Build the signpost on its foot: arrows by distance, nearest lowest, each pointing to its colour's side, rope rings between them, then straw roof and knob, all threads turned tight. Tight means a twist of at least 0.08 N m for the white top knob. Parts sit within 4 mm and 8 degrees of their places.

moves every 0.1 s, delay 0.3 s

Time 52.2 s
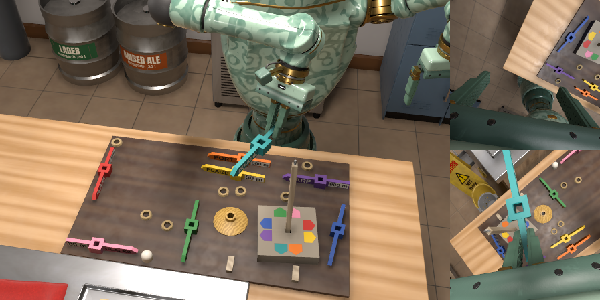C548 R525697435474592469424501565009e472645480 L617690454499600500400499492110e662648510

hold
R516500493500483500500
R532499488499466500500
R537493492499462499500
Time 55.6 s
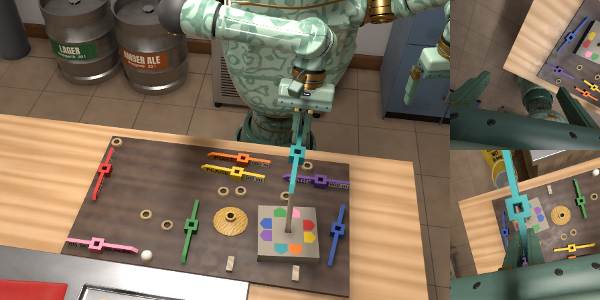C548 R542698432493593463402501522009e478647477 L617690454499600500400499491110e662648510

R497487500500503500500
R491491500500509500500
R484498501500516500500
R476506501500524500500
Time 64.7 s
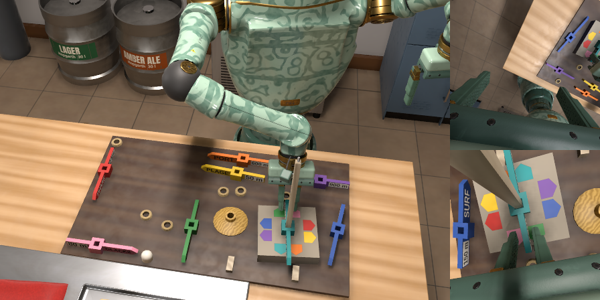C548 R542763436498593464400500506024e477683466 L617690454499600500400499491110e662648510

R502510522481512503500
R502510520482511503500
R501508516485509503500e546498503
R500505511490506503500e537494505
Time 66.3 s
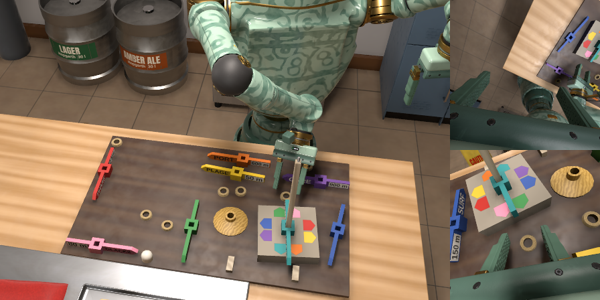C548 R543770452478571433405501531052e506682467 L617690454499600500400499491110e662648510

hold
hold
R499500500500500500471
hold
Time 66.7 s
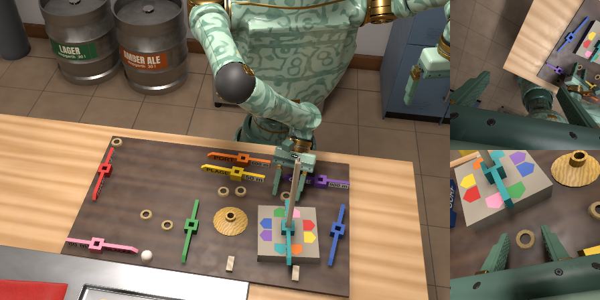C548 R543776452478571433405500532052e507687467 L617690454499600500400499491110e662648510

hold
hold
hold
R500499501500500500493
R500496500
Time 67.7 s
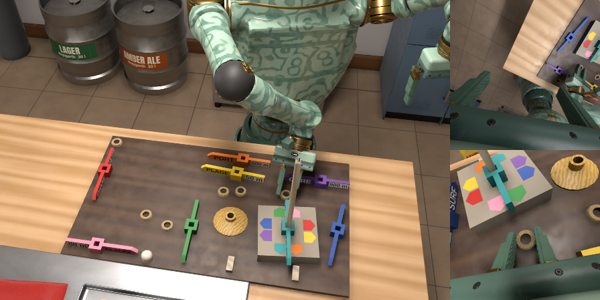C548 R543771452478571433405500532030e506683467 L617690454499600500400499492110e662648510

R498445486500504500500
R499444484499504500500
R499444484499504501500
R499444484500504501500e484468511
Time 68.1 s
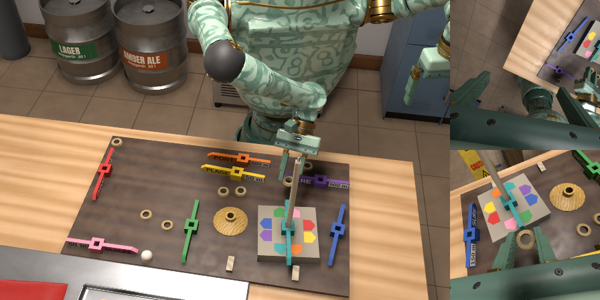C548 R543750448476571434406501535030e499667468 L617690454499600500400499492110e662648510

R498444484500504500500
R498444483500504500500
R499444483499504500500
R499444482499505500500
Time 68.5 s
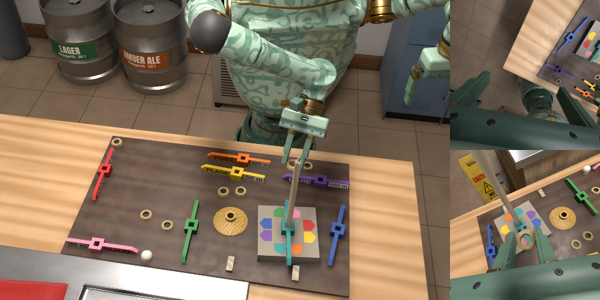C548 R542726441472571436408500540030e493653473 L617690454499600500400499491110e662648510

R498447479500505500500
R498453476500506500500
R498467475499506500500e507495504
R498485474499506500500
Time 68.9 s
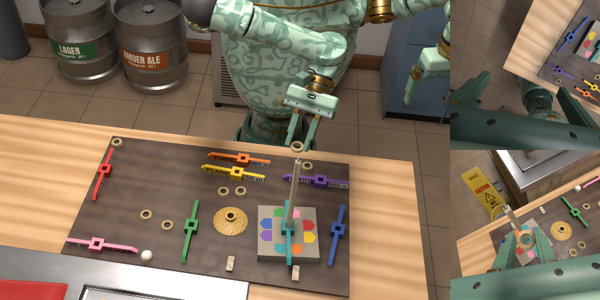C548 R542705434468571437411500546030e490644479 L617690454499600500400499491110e662648510

R498501478499505500500
R499509488
R500510497
R500505500500500500500
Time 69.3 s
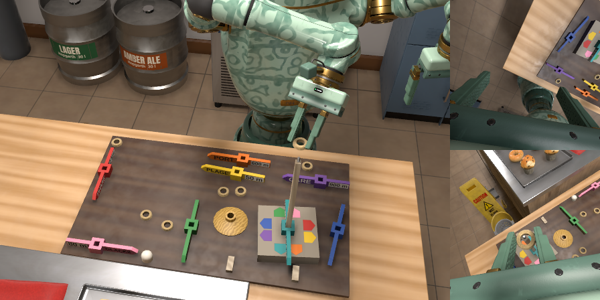C548 R541694422462571441416500554030e494642480 L617690454499600500400499491110e662648510

hold
hold
hold
R499503501
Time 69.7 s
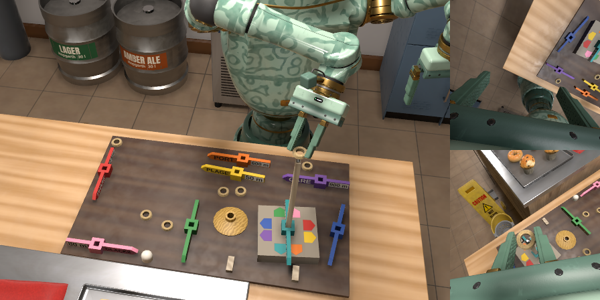C548 R541697421462571441416501555030e495643479 L617690454499600499400499492110e662648510

R499506501
R499509501
R499511500
R500511500
R500512501
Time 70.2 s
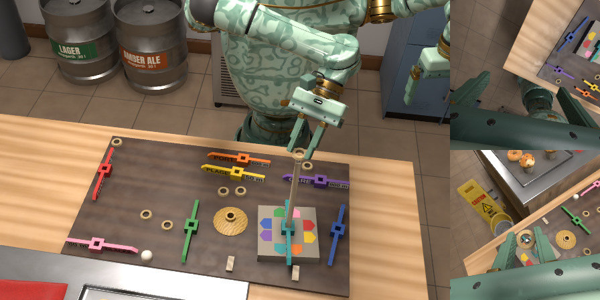C548 R540698421462571441416501555030e494644479 L617690454499600499400499492110e662648510

R500517501
R500524501
R500532500
R500539500
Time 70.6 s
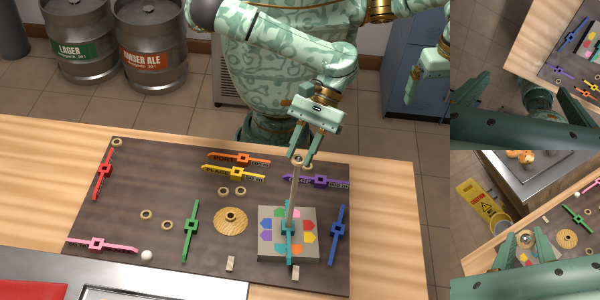C548 R540704421462571441416501555030e495647477 L617690454499600499400499491110e662648510

R499542501
R499543501500500500500
R500543500e505529488
R500543501
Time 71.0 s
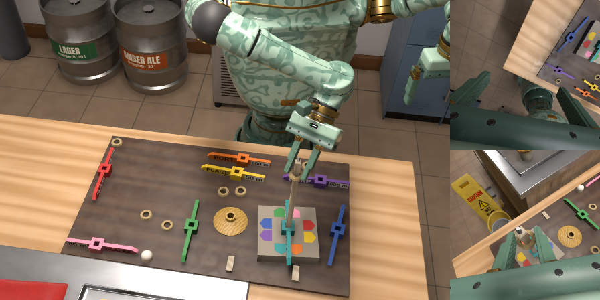C548 R540719420462571441416501555030e496655472 L617690454499600499400499491110e662648510

R500543501
R500542501
R499542501
R500541500
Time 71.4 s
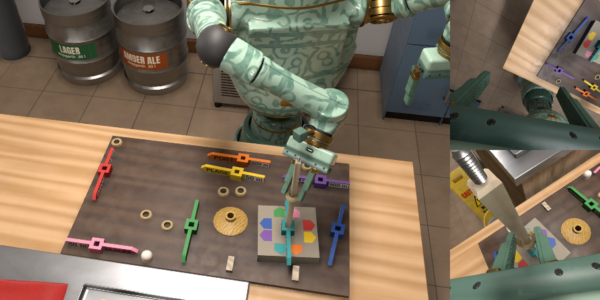C548 R540736421462571441417500555030e498665469 L617690454499600500400499492110e662648510

R500533500
R500524501
R499515501
R500510501
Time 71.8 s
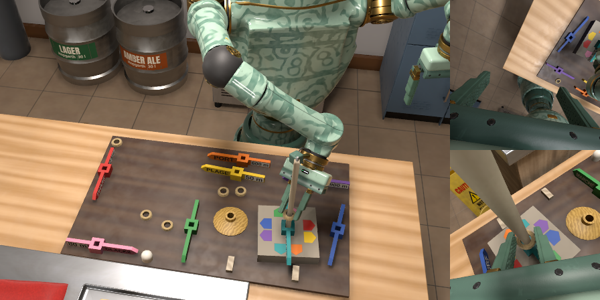C548 R540756420462571441416500555030e501679466 L617690454499600499400499491110e662648510

hold
R500501501500500500514
hold
hold
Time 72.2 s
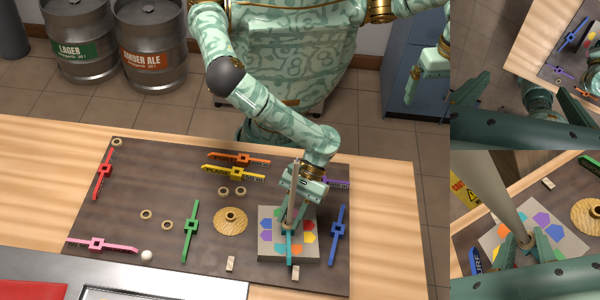C548 R540763420462571441416501555030e502682466 L617690454499600499400499492110e662648510

hold
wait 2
R503496505
R507493511
R512489521500501500500
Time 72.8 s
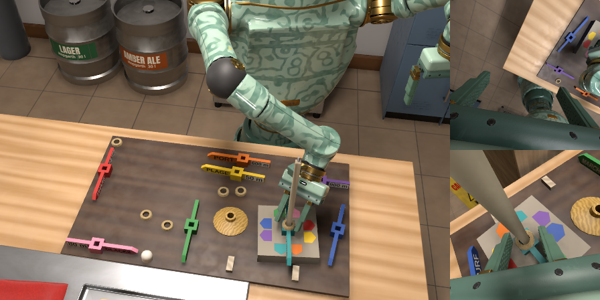C548 R540763421462571441416501555044e502683466 L617690454499600500400499492110e662648510

R514486528501502500490e509491503
R508485530503507498500
R498488530505514496500
R487490530507522494500
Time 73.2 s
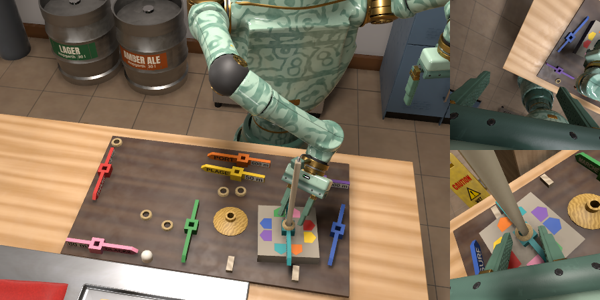C548 R544759427462571441417501556044e505679467 L617690454499600500400499491110e662648510

R480492531509527491500
R477495534509532488500
R475500538509535487500
R475507539507536485500
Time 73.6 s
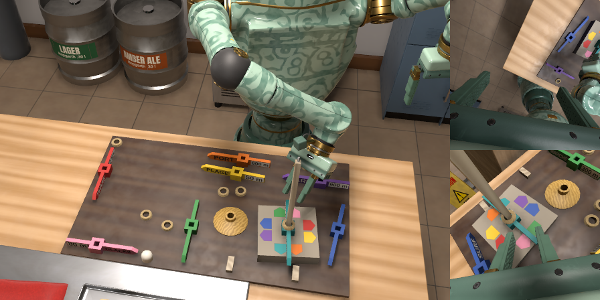C548 R543755438456577454429501570034e504677467 L617690454499600500400499492110e662648510

R477514537505536485500e449531499
R479518533503533486500
R482519528502529487500
R486517523501523490500
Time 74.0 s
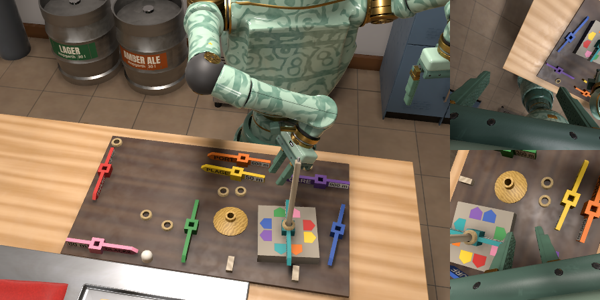C548 R533755454458590486471501596034e488680465 L617690454499600500400499492110e662648510

R490513517500517492500
R493508512499511495500
R496505507499507497500
hold
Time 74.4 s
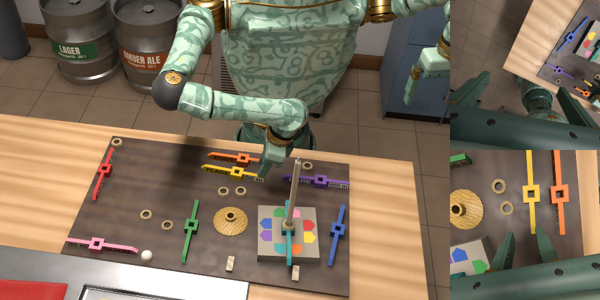C548 R525763467476597504517500599034e466696469 L617690454499600500400499492110e662648510

hold
R500500500500500500500
hold
R499501501
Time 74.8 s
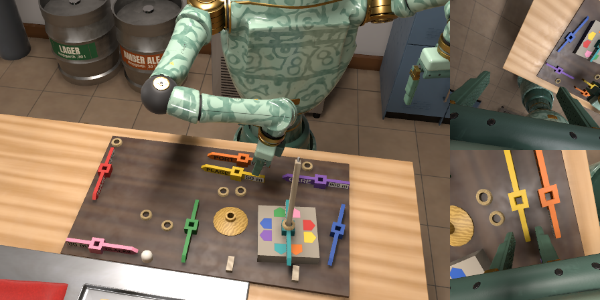C548 R524765469480598505526500597034e463698470 L617690454499600499400499491110e662648510

R499506501
R499512501
R499519500
R499523500
R500519501
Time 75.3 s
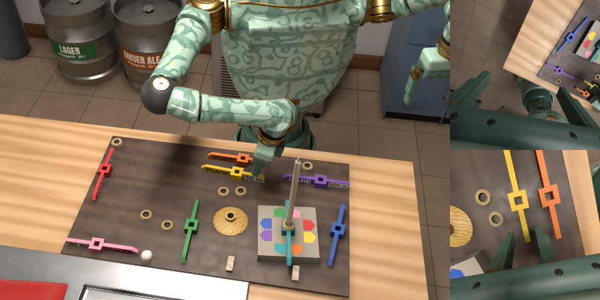C548 R524766470480598505526500597034e463699470 L617690454499600499400499492110e662648510

R500512501
R500506501
hold
hold
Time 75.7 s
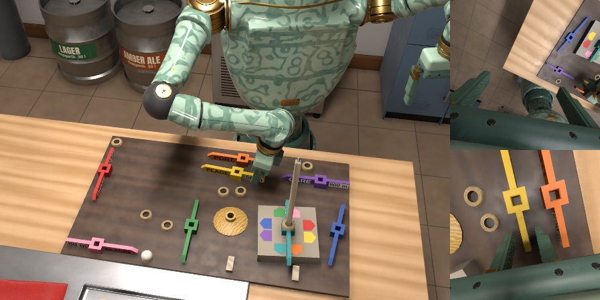C548 R524775469480598506526500597034e464704471 L617690454499600500400499492110e662648510

R500499500
hold
hold
R500500500500500500466
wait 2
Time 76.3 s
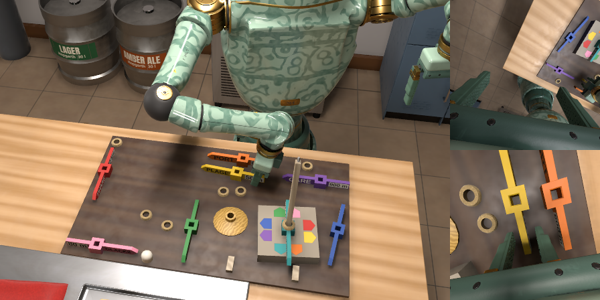C548 R524776470480598505526500597034e464705471 L617690454499600500400499491110e662648510

R500499501
R500495501
R500489500
R500478499500502500500
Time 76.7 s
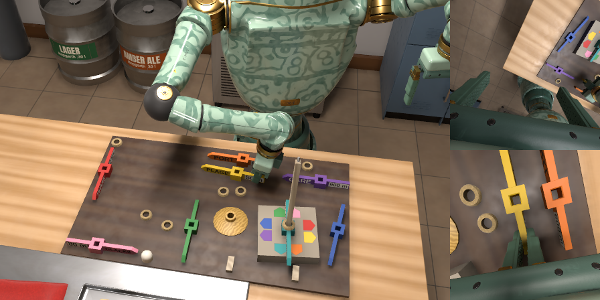C548 R524777470480598505526500597009e464705471 L617690454499600500400499491110e662648510

R500467498500506500500
R500463494500514500500
R501466488501524500500
R502468484501532501500e496495500
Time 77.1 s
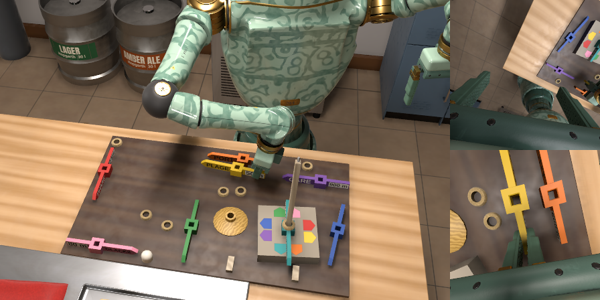C548 R524770469481598506528500596009e463702471 L617690454499600500400499491110e662648510

R502466481500538501500e498495500
R502465479500541500500
R502463478500542500500
R502463478500542501500
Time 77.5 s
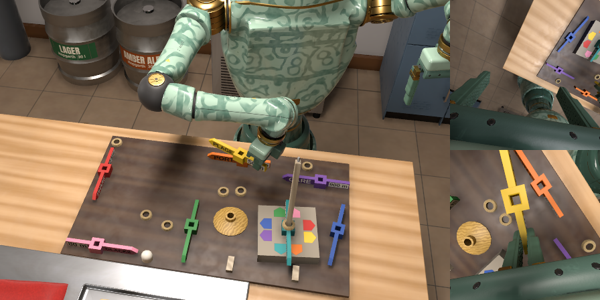C548 R524755464484598514563499578009e461696470 L617690454499600500400499492110e662648510

R503463478500542501500
R504464478499542500500
R503463477499542500500
R503463477500542500500
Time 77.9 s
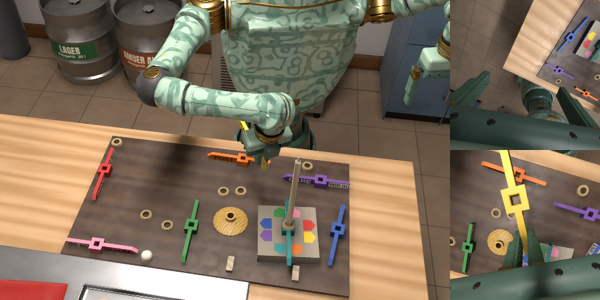C548 R525739454495598521597500525009e461692470 L617690454499600499400499491110e662648510

R503463477500542500500
R503463476500542501500e508491497
R503463476500542501500
R502463476500542500500
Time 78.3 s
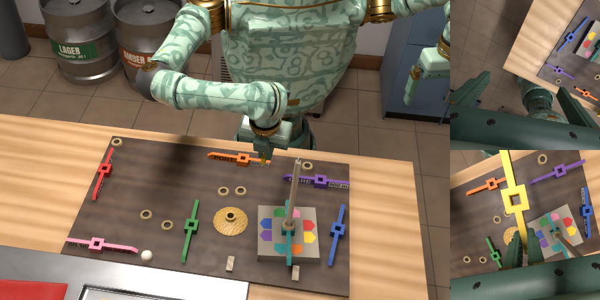C548 R526723444509598520593500462009e461688470 L617690454499600499400499491110e662648510

R502464476499542500500e508481499
R502466477499539500500e510479499
R501469479499535500500e508479501
R501476483500529500500e508482501
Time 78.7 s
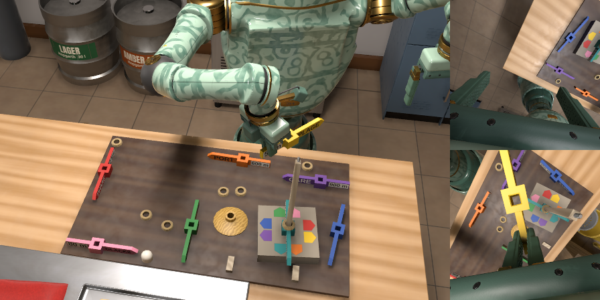C548 R527705431519598510545501411009e466681469 L617690454499600500400499491110e662648510

R500485487500523500500
R500496492499515500500
R500507496499508500500
R500510499500503500500
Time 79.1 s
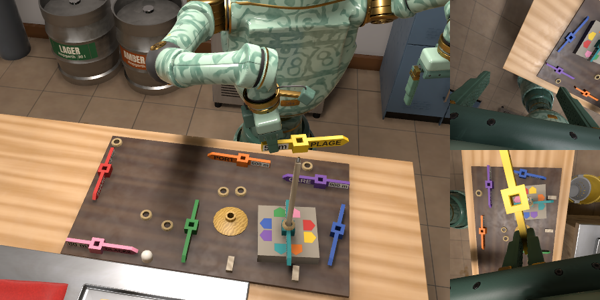C548 R528695424521598502505501400009e469674469 L617690454499600500400499492110e662648510

hold
hold
hold
R500503501
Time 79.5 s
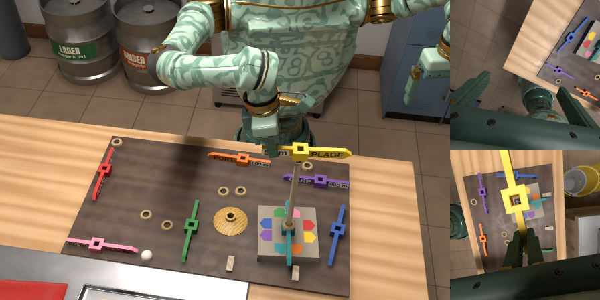C548 R528697422521598499494501400009e469675468 L617690454499600500400499492110e662648510

R499506501
R499508502
R500510502
R500511501500499500500
R500512500
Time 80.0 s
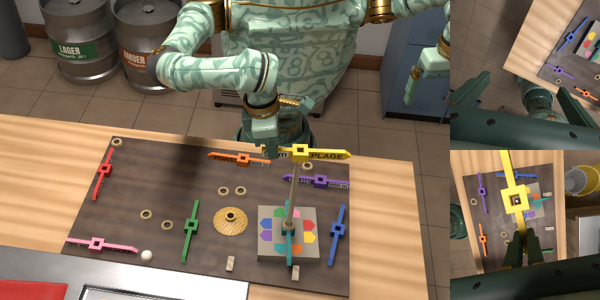C548 R528699422521598499494500400009e468677468 L617690454499600500400499491110e662648510

R500515500
R500520501
R500528501
R500537501
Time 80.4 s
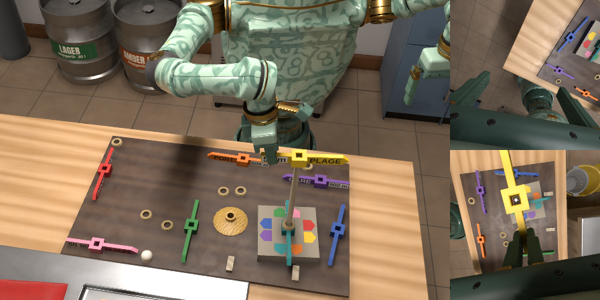C548 R528703423521598499495500400009e468680468 L617690454499600500400499491110e662648510

R500542501
R500542500
R500542500
R500542501
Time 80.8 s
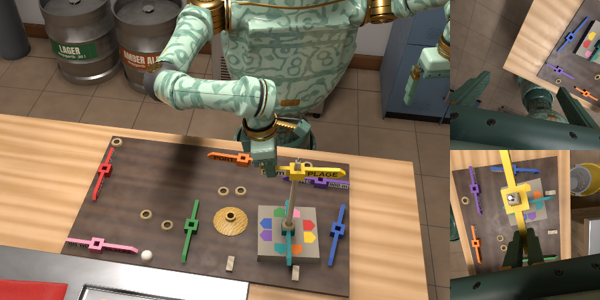C548 R528716423521598499495500400009e466689468 L617690454499600499400499491110e662648510

R500542501
R500542501
R500541500
R500540500
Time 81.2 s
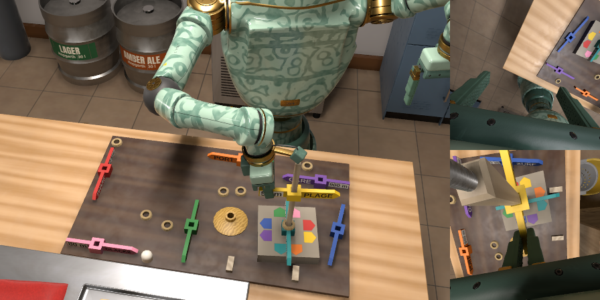C548 R528735423521598499495501400009e464701470 L617690454499600500400499491110e662648510

R500532501
R500523501
R500514500
R500509500
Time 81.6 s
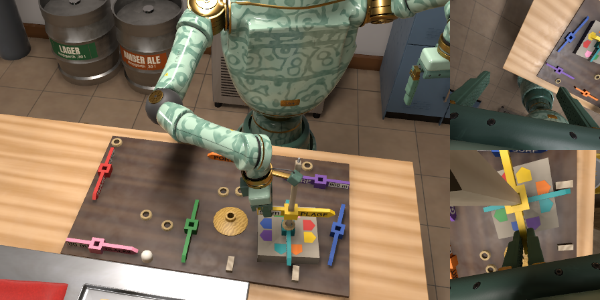C548 R528753422521598500495501400009e464711472 L617690454499600499400499491110e662648510

R499504500
R499501501500500500515
hold
hold
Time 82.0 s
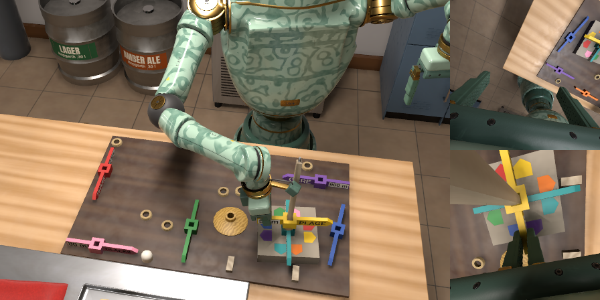C548 R528761422522598499494501400009e465715474 L617690454499600499400499491110e662648510

hold
hold
hold
R497493501
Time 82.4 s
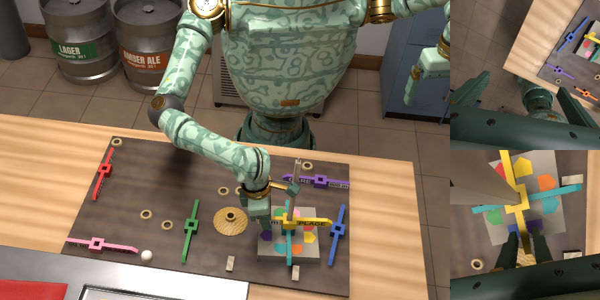C548 R528761423522598499494501400024e464716474 L617690454499600500400499492110e662648510

R493486501499500500528
R487479504499499498500e487494503
R484476508500497496500e481495506
R486486516500493493500
R490500526501489489500
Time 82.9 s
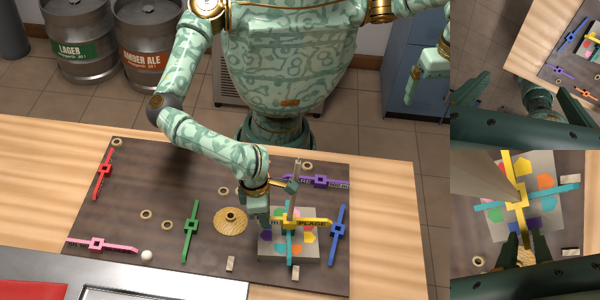C548 R526757423522598499495500400047e461714475 L617690454499600500400499492110e662648510

R491512537502485484500
R491518544503482480500
R490519548505481479500
R491518547506481479500
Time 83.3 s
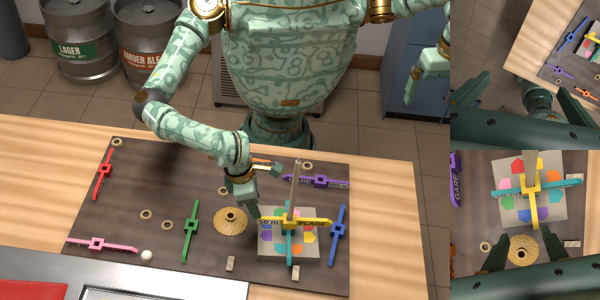C548 R520753431535594502507500400052e449718483 L617690454499600500400499491110e662648510

R492515539506484483500
R493511531505488487500
R495507521504491491500
R497505513503494495500
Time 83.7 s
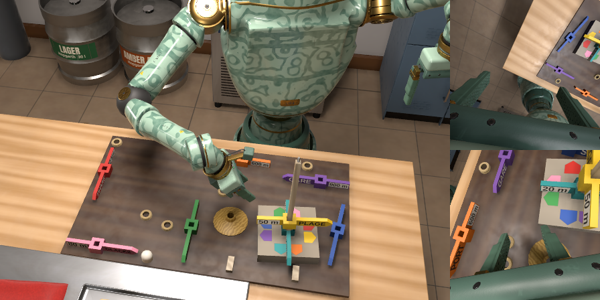C548 R516761451558579521534500406052e438726497 L617690454499600500400499491110e662648510

R499502506
hold
hold
hold
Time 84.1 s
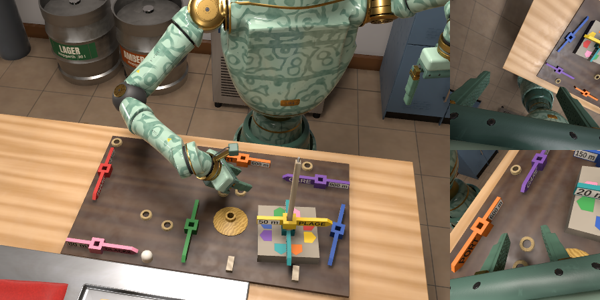C548 R515764458564571531544499410052e437727500 L617690454499600499400499491110e662648510

R499506501
R499513501501500499500
R500520501
R500523501
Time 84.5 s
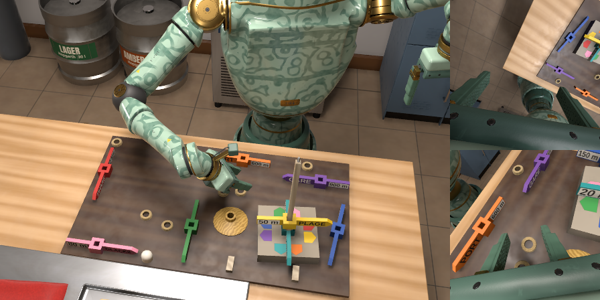C548 R515764459564571531544500410052e437727500 L617690454499600500400499492110e662648510

R500519500
R500512500
R500505500
R500501501
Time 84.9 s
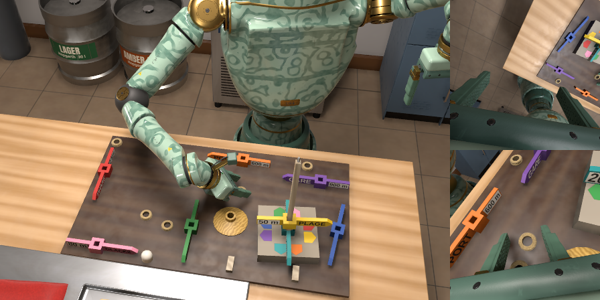C548 R514773459564570532544500410052e438730502 L617690454499600500400499492110e662648510

hold
hold
R499500500500500500471
hold
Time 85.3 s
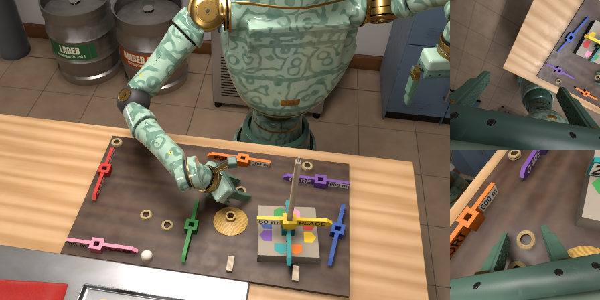C548 R515776459564570532544500410052e439731502 L617690454499600499400499492110e662648510

hold
hold
R500498500
R500492500
R501484500
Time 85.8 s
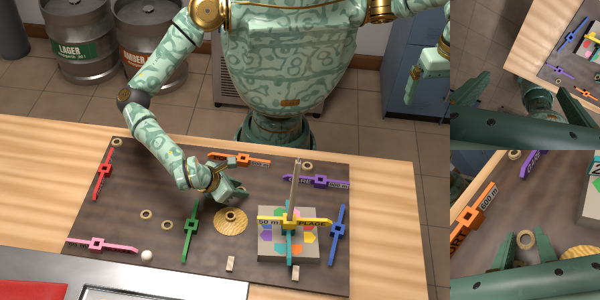C548 R514776459564570532544500410032e438731502 L617690454499600500400499491110e662648510

R502471499
R504459496e500490491
R508450490
R513445485
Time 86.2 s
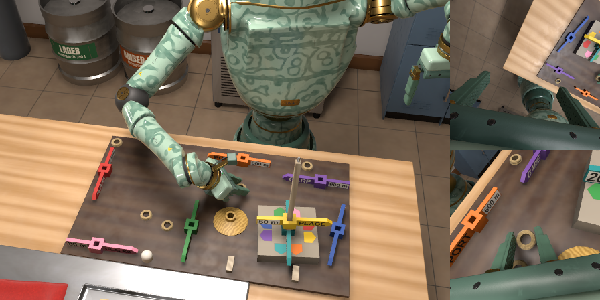C548 R515771459564570532544500410032e438730501 L617690454499600500400499491110e662648510

R515443482
R515444482
R515444482500500500500
R515444482
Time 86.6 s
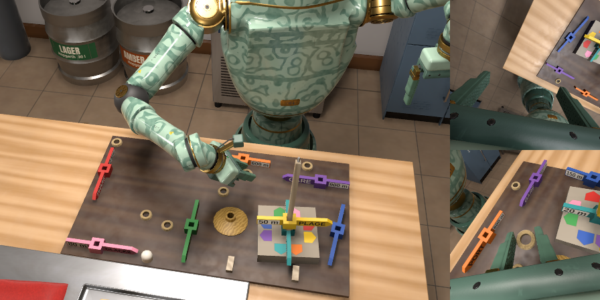C548 R519749454564570532545500411032e439724495 L617690454499600500400499491110e662648510

R516444481
R516445481
R517445480
R518447478
